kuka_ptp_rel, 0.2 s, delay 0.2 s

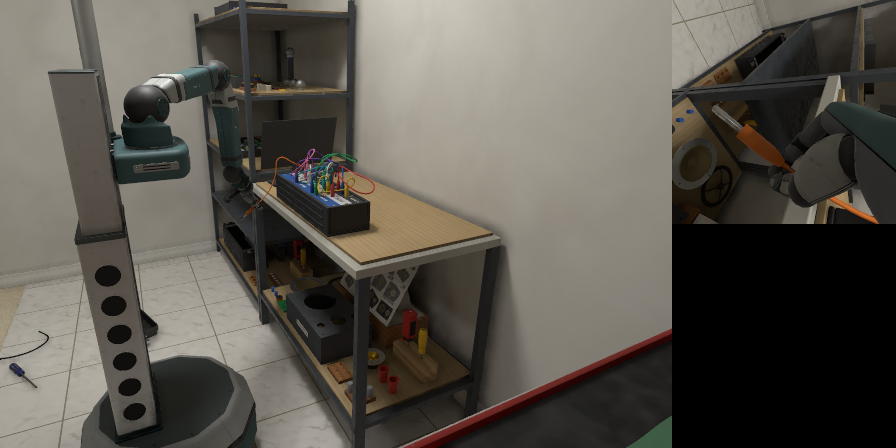R joints -45 72 104 -43 -52, 457 379 754, 57 -9 -81, 9 99 -5, 0, tips 11 42 122, 18 48 123, 6 45 63. Torso joints 734. Base. Camera -4 -1337 1339, 40 85 -35, 90 -43 0

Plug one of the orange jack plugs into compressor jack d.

PTP_REL {A1 -0.43, A2 -5.56, A3 2.76, A4 1.66, A5 -0.11}
SET_thumb({thumb_x -0.9, thumb_y -9.8, thumb_z 5.2})
SET_index({index_x -2.0, index_y 9.1, index_z 5.6})
